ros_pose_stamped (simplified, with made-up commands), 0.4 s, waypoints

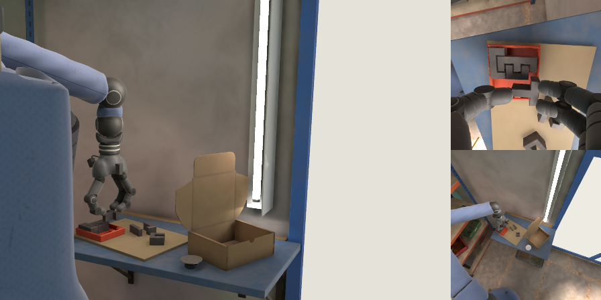R 611 -604 74, 0 0 -100, 30 -95 0, 32, tips 0 -29 159, 15 26 160, -15 26 160. Base. Camera -735 -10 516, 79 -59 -17, -60 -80 3
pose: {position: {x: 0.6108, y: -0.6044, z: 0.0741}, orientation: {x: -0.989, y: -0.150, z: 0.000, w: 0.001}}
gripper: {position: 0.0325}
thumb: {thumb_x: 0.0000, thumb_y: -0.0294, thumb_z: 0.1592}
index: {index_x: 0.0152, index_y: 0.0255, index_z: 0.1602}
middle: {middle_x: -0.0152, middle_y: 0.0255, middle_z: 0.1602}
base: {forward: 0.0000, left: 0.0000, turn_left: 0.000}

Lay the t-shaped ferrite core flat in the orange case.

pose: {position: {x: 0.6120, y: -0.6028, z: 0.0681}, orientation: {x: -0.988, y: -0.156, z: 0.000, w: 0.002}}
gripper: {position: 0.0180}
thumb: {thumb_x: 0.0000, thumb_y: -0.0205, thumb_z: 0.1551}
index: {index_x: 0.0152, index_y: 0.0185, index_z: 0.1572}
middle: {middle_x: -0.0152, middle_y: 0.0185, middle_z: 0.1572}
base: {forward: -0.0002, left: 0.0000, turn_left: 0.001}
